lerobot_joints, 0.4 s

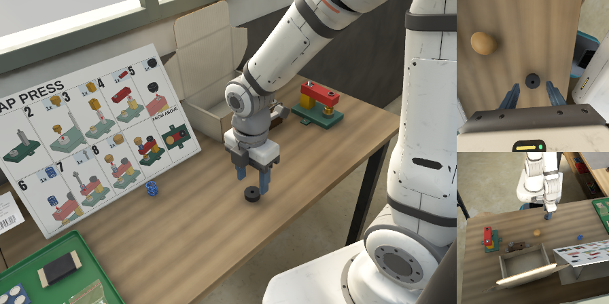R joints -24 4 138 0 37 -89, 355 133 56, 0 0 -100, -92 -40 0, 56. Torso joints 424. Camera -126 335 593, 72 -23 -65, -36 -93 -7
{"j1.pos": -24.3, "j2.pos": 4.3, "j3.pos": 138.1, "j4.pos": -0.1, "j5.pos": 37.4, "j6.pos": -89.4, "grip.pos": 51, "t1.pos": 423.6}

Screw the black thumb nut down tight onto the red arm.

{"j1.pos": -24.6, "j2.pos": 8.9, "j3.pos": 139.9, "j4.pos": -0.1, "j5.pos": 31.1, "j6.pos": -89.0, "grip.pos": 51, "t1.pos": 423.7}
